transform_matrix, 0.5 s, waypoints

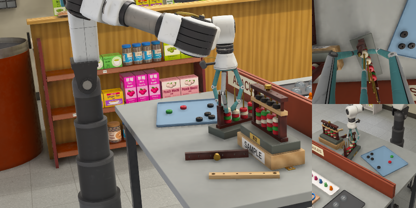R 482 -148 943, 0 0 -100, 50 86 0, 23, tips 0 -18 199, 17 9 199, -13 8 199. Base. Camera -76 -1769 1468, 18 95 -28, 98 -20 -8
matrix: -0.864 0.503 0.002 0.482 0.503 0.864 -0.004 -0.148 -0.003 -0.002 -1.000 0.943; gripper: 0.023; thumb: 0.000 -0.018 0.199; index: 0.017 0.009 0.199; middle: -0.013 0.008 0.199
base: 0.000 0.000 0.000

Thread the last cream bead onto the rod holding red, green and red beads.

matrix: -0.864 0.503 -0.002 0.482 0.503 0.864 -0.001 -0.148 0.001 -0.001 -1.000 0.964; gripper: 0.035; thumb: 0.000 -0.026 0.199; index: 0.023 0.013 0.200; middle: -0.021 0.012 0.200
